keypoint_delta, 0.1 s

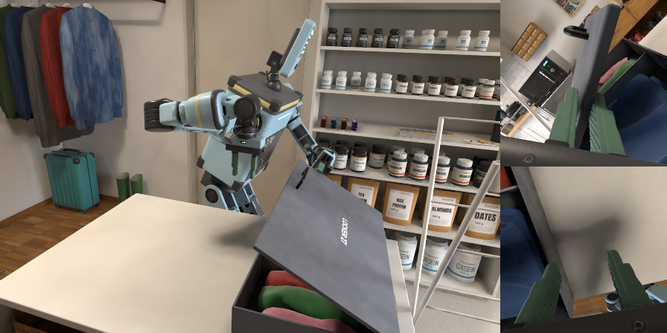R -7 376 956, -3 100 0, -95 -3 32, 47. L 265 432 1125, -31 -1 -95, -45 88 14, 13. Base. Camera 1467, 1 35 94, 100 -4 0

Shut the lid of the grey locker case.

R521496511497501501497499501 L492520504503497498496503501 B500500500
